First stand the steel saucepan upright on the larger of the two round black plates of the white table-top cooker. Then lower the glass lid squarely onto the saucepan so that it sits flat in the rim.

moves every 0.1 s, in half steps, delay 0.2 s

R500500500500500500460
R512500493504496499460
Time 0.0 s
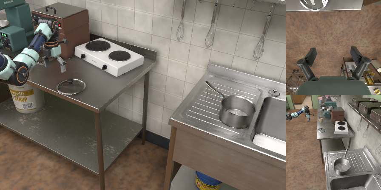C534 R396676561500600500588500452096e375642491

R529500482512490496460
R551502467512484493460
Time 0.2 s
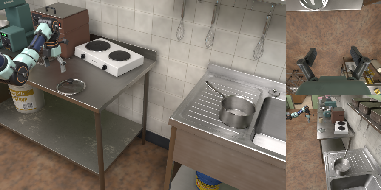C534 R396676561500600500588500452096e375642491

R572502455508476494466
R585502450503472495500
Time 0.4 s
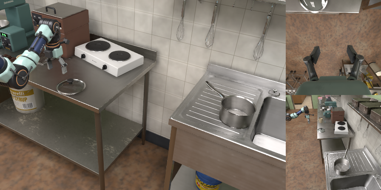C534 R400676558502600506590501457073e376644488

R584502448501472494500
R586502444499472493500
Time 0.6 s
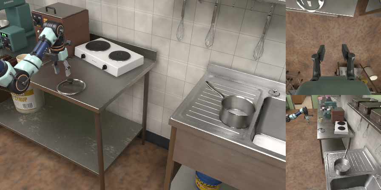C534 R406676554503600508593500463051e378646483

R586500447497472493500
R586500447495472494500
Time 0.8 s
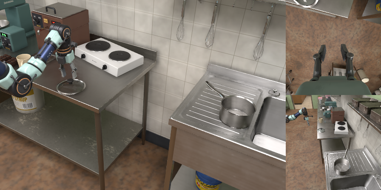C534 R418677547504599509597498476045e381648480

R587500446493470495500
R587502443493470498500
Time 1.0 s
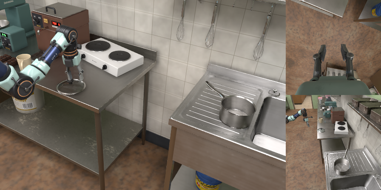C534 R427677541505599509599496487045e384648477

R586500444493472498500
R587500446492472499500
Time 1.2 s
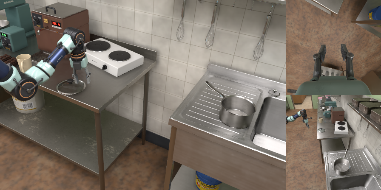C534 R437677535506600507600494498045e388648476

R586502447491472502500
R587500446493472503500
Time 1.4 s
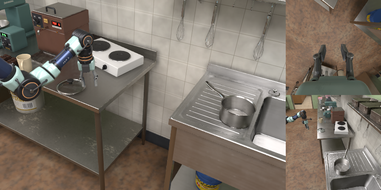C534 R446677529505600506599494509045e392647474

R586500444493472503500
R587500443494470502500
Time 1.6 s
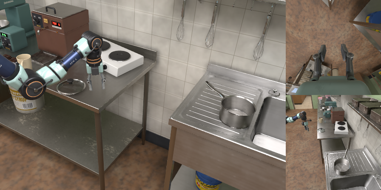C534 R453677524504600504598496518045e398644474

R586500444497470500500
R584500448499472498500
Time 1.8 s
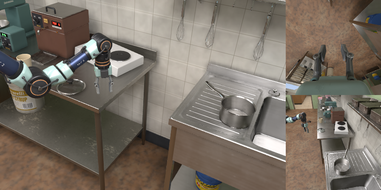C534 R465677517501600501595499531045e403641473

R584498448500472497500
R567498459500478497500
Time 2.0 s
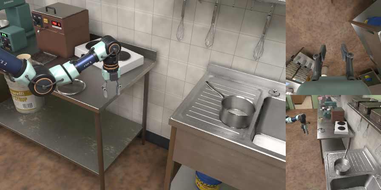C534 R474677511501600501591499542045e409638472

R551500467500484497500
R530500483500490497500
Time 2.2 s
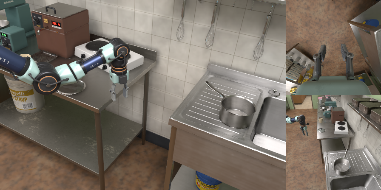C534 R483677505501600501586499550045e415635470

R512500493
hold
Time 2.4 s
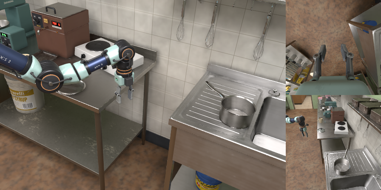C534 R487677503501600501584498554045e418632469

R500500500500500500500
hold
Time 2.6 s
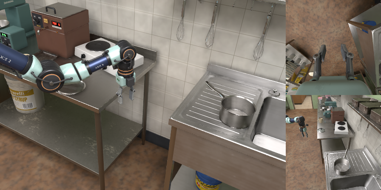C534 R488677502502600501583498556045e419632468

hold
B502500499
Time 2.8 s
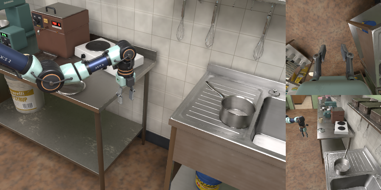C534 R488677502502600501583498556045e419632468

B505501496
B511503493
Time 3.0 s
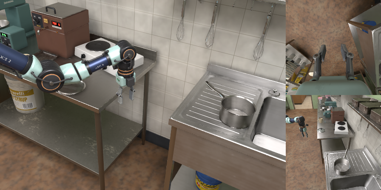C534 R488677502502600501583498556045e419632468

B517505489
B523506485
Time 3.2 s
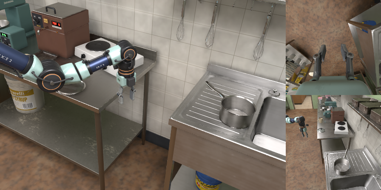C534 R489677502502600501583498555045e420632469

B528507482
B533508479
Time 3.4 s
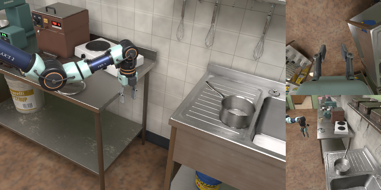C534 R491677504502600502584498553045e421632472

B538510476
B543511472
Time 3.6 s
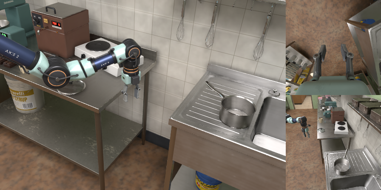C534 R495677507502600501586498551045e423632476

B547511469
B552512466
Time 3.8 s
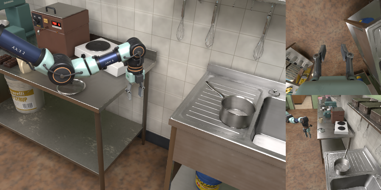C534 R499677510502600501588498548045e427632482

B555513464
B557513463
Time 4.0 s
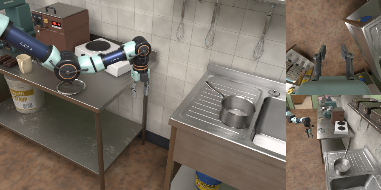C534 R504677513502600501590498544045e431632489

B560514461
B564515459
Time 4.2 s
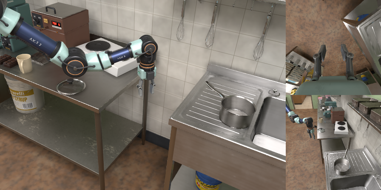C534 R511677517502600501592498539045e437632497

B567515457
B569515455
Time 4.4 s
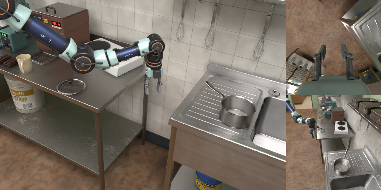C534 R521677522502600501595498532045e444632505

B571516454
B571516454
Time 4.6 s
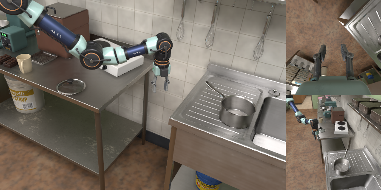C534 R530677526502600501597498526045e452632514

B570516455
B571516454
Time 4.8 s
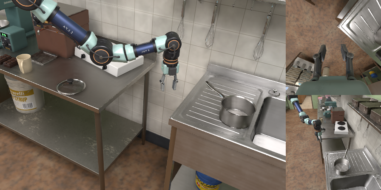C534 R538677528502600501598498521045e461632523

B570516454
B570516454
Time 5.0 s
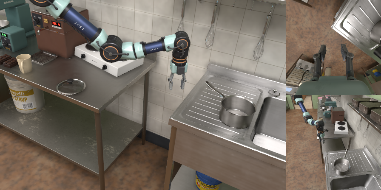C534 R550677532502600501599498512045e471632531

B569516455
B568515457
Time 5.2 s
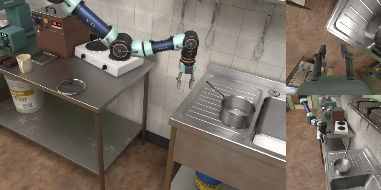C534 R560677533502600501600498505045e481632539

B566515458
B563514459
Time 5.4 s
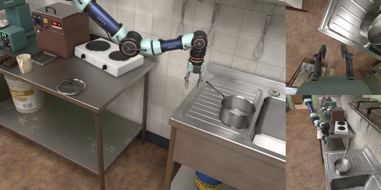C534 R568677534502600501600498500045e492632545

B561514460
B556513464
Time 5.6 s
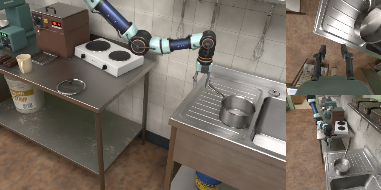C534 R580677535502600500600498492045e503632551

B553513466
B549512468
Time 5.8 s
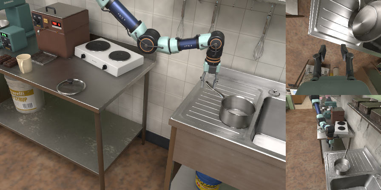C534 R589677535502600500599498486045e513632555

B545511470
B540510474
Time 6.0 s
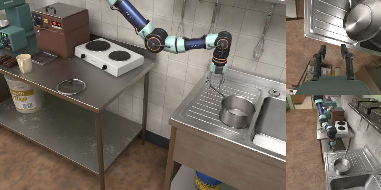C534 R596677534502600500598498481045e522632558

B535509477
B531508480
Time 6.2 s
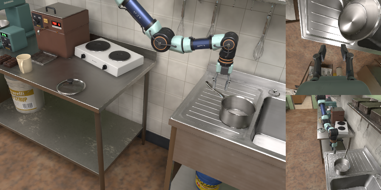C534 R603677534502600500597498477045e530632561

B521510484
B512511487
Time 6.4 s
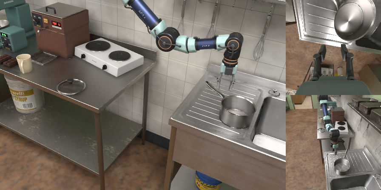C534 R606677533502600500597498474045e536632563

B506510491
B504506495
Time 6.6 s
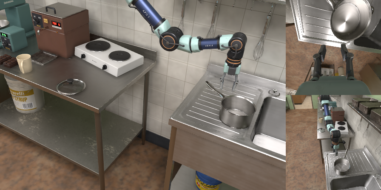C534 R610677533502600500596498471045e540631564

hold
hold
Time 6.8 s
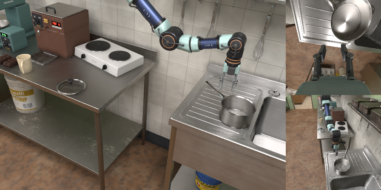C534 R610677533502600500595498470045e540632566

R500500500
hold
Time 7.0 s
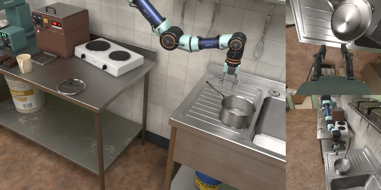C534 R610677533502600500595498470045e541632567

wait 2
R500506500
R500520500e500518500
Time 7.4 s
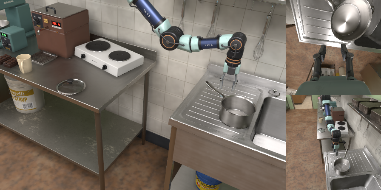C534 R610677533502600500595498470045e541632566

R500536500e500536500
R498544501e500544500
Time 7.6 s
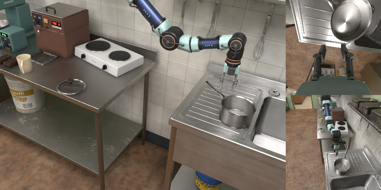C534 R610678533502600500595498470045e541632567

R500544500e500542500
R500538500e500540500
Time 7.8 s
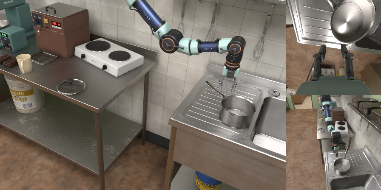C534 R610683534502600500595498470045e541635567

R500522500e502530499
hold
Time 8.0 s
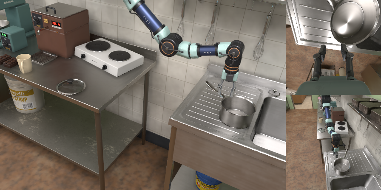C534 R610688534502600500595498470045e541640567

hold
hold
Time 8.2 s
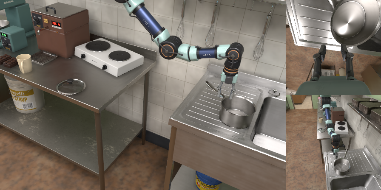C534 R610690534502600500595498470045e541644567

hold
hold
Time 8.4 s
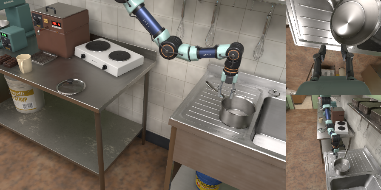C534 R610690534502600500595498470045e541644567

R504514515500498500500
R508532532500494500500
R511548545500494500500
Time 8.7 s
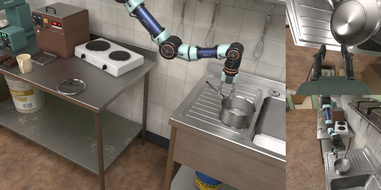C534 R610690534502600500595498470045e541644567

R512560547500494500500
R510566535500494500500
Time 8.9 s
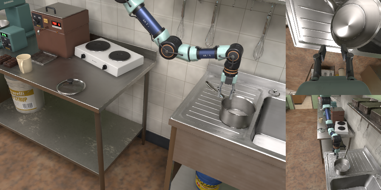C534 R611693537502600500596498472045e541645568

R505566519
R502562506
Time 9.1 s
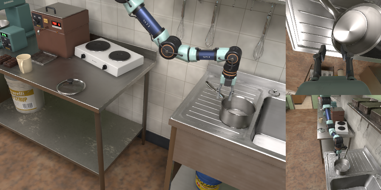C534 R612699542502600500596498474045e541646571

R500558503
R502544499
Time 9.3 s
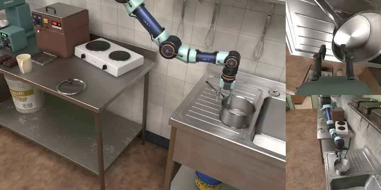C534 R613705544501600500597499475045e541646572

R499536498
R499520498
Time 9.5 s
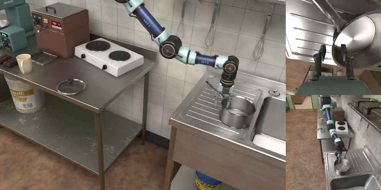C534 R613712545501600500597499475045e541645572

hold
hold
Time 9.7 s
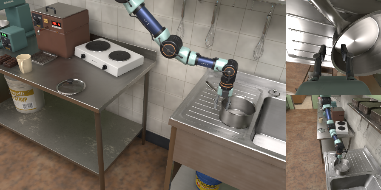C534 R613717544501600500597499475045e542645572

R500500500500500500460
R500500500500500500460
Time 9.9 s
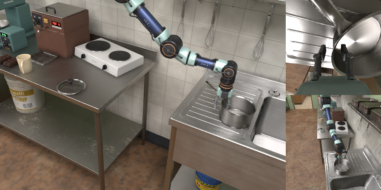C534 R613718544502600500597498475045e542645572

R500498500500500500460
R500500500500500500467
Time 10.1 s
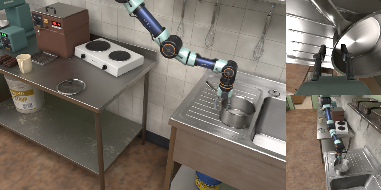C534 R613718544502600500597498475045e542645572

hold
hold
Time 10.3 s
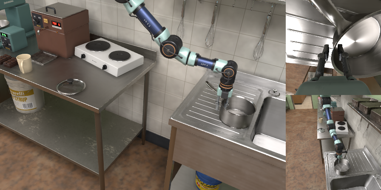C534 R613718544502600500597498475019e542645572

hold
hold
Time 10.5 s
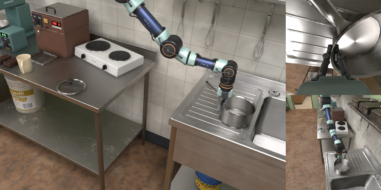C534 R613718544502600500597498475005e542645572

hold
hold
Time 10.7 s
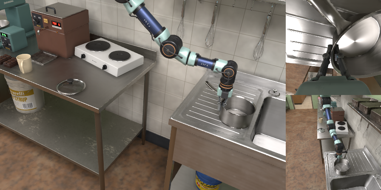C534 R613718544502600500597498475005e542645572

R500496500
R500482500e498484501
R501464502e498468501
R503452500e498462501
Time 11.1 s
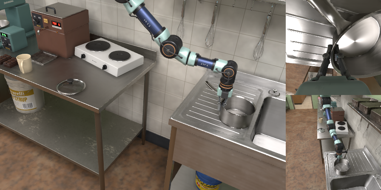C534 R613718544502600500597498475005e542645572

R504452499e494466502
R503456498499500496500e493466501
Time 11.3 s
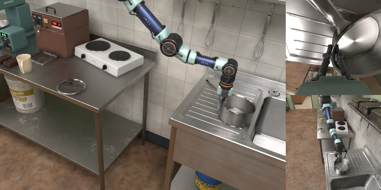C534 R612714545501600500597499475005e542641572

R502474499e497476500
R502490499
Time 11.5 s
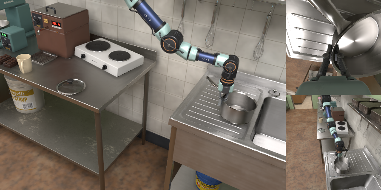C534 R613709545501600500597499475005e542637572

hold
R504494499501500494500
